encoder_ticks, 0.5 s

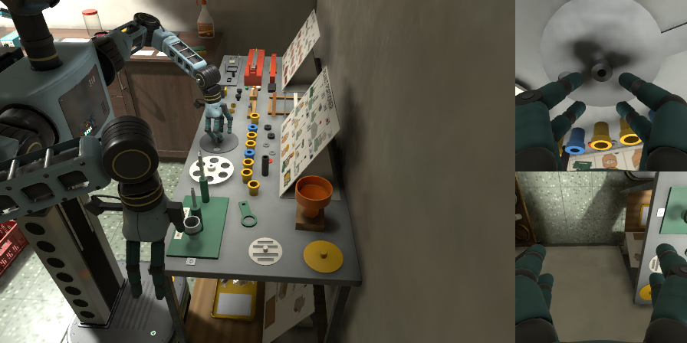R joints -15 106 31 106 -71 99 114, 404 -400 1148, 0 0 -100, 0 100 0, 112, tips 19 -66 131, 19 66 131, -19 66 131, -19 -66 131. L joints 106 88 -127 124 -105 62 105, 386 337 904, 16 -7 -98, 41 91 0, 36, tips 19 26 131, 19 -26 131, -19 -26 131, -19 26 131. Torso joints 741. Base. Camera 588 -749 1631, -5 77 -64, 100 6 0
1872,3256,2398,3251,1242,3178,3344,112,19,-66,131,19,66,131,-19,66,131,-19,-66,131,3251,3047,600,3462,856,2755,3245,36,19,26,131,19,-26,131,-19,-26,131,-19,26,131,741,0,0,2048

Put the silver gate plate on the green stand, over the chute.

1871,3257,2399,3250,1243,3177,3344,112,19,-66,131,19,66,131,-19,66,131,-19,-66,131,3214,3009,583,3430,834,2700,3269,36,19,26,131,19,-27,131,-19,-26,131,-19,26,131,741,0,0,2048
